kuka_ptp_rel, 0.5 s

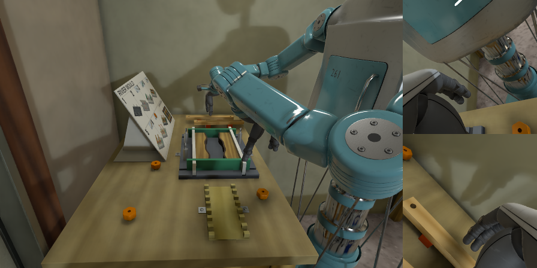R joints 18 57 -23 93 21 -93 101, 411 -543 71, 0 0 -100, 7 -100 0, 40, tips 15 19 124, 21 75 125, 4 75 125. L joints 56 16 -65 94 91 -97 -78, 327 20 143, 0 0 -100, 86 50 0, 96, tips 15 9 124, 22 -103 125, 4 -103 126. Torso joints 384. Base. Camera 524 533 431, -6 -91 -41, -100 6 2

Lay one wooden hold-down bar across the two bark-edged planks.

R: PTP_REL {A1 0.14, A2 -0.21, A3 1.18, A4 -3.05, A5 0.26, A6 -0.08, A7 1.00}
R: GRIP(40.3)
